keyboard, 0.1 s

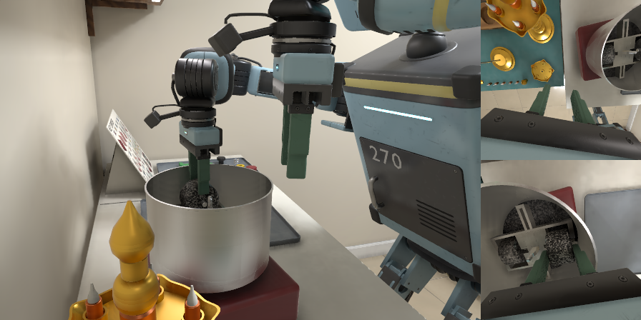R -79 243 648, 0 100 0, -41 0 91, 46. L 65 114 386, 0 100 0, 0 0 100, 40. Base. Camera 1261, 1 28 96, 100 -2 0

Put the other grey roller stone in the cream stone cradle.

R> f6 x10
